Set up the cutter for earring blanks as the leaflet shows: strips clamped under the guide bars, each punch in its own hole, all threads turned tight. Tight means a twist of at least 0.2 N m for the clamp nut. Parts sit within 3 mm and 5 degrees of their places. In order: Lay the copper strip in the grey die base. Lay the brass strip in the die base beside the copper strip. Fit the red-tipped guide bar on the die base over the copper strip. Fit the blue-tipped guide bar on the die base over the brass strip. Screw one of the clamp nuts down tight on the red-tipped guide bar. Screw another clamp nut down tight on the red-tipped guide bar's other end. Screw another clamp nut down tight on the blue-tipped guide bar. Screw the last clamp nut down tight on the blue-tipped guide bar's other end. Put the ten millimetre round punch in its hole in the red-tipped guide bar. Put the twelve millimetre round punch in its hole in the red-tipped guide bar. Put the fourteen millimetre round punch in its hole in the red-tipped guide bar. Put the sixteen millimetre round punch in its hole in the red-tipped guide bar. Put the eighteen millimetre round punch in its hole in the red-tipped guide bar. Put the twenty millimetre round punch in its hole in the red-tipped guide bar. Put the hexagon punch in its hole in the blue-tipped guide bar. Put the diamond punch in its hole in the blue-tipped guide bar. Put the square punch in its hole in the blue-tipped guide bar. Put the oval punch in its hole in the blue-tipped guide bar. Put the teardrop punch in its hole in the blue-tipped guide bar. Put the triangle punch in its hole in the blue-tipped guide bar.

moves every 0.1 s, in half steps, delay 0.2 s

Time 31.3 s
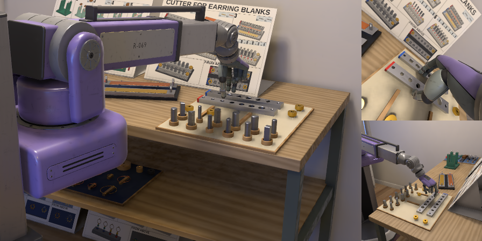C522 R536643673498600501543500590047t515516622i523579623m506579623r491532579l482532571e514589625

R503498497
hold
hold
hold
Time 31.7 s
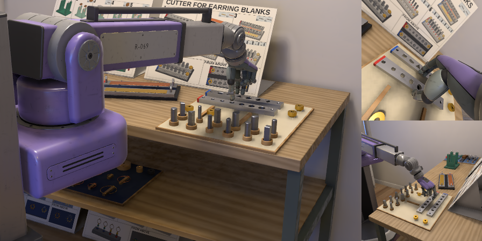C522 R540643671500600500544500590047t515516622i523579623m506579623r491532579l482532571e517589624

R501504497
R501512497
R501520497
R500526496
R500526496
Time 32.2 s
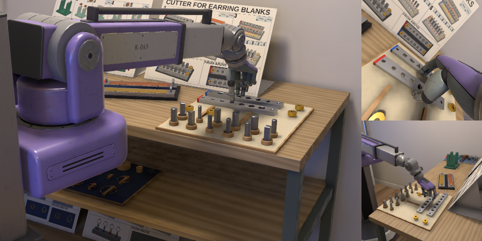C522 R540645671500600500544500590047t515516622i523579623m506579623r491532579l482532571e517590624

R501520497
R501514497
R499510498
hold
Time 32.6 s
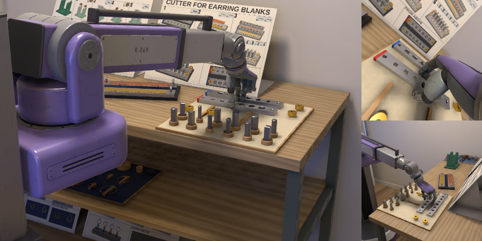C522 R540650671500600500544500590047t515516622i523579623m506579623r491532579l482532571e517595624

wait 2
Rt500505500m500496500
Rt500506500i500498500m500494500
hold
Rt500505500m500494500
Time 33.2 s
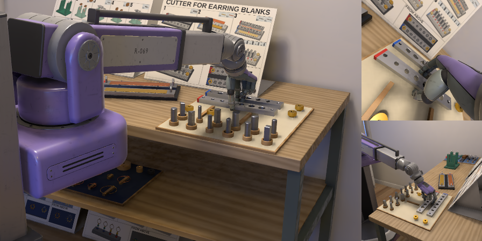C522 R540651671500600500544500590047t515517622i523579623m506578623r491532579l482532571e517596624

Rt500505500i500496500m500494500
Ri500493500m500494500
Rt500506500i500493500m500499500
Rt500506499i500492499m500500499
